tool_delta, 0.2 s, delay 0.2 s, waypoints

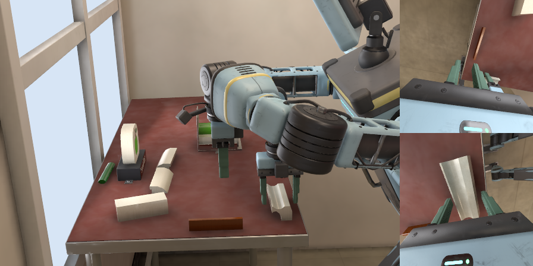R 173 639 1239, 0 100 0, 100 0 -1, 67. L 30 495 1113, 0 100 0, 1 0 100, 28. Base. Camera 1556, -2 34 94, 100 5 0

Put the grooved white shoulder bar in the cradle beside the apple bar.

R500500499500500500460 L500500500499500500500 B500500500
